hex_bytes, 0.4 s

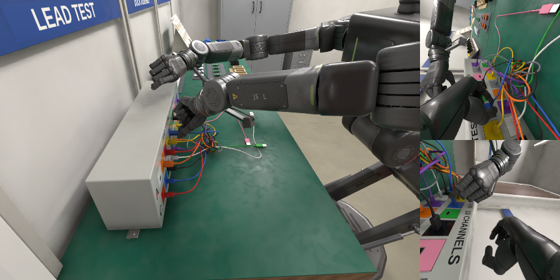R -182 238 624, -83 42 -37, 21 -37 -90, 6, tips 17 32 106, 18 62 108, 6 43 74, -10 40 66, -21 39 59. L -89 335 536, -64 77 -2, 4 0 -100, 2, tips 16 -34 124, 16 -57 125, 7 -43 70, -10 -41 62, -21 -39 56. Base. Camera 431, -1 56 83, 100 2 0

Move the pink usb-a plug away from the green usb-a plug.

7FF8097F5800800800EFB80080080080080080080080080080080080080080080087E7FF6DB7EF80B7EAD6680680D7FE8037FF7F97F480481D801808819800800800800800800
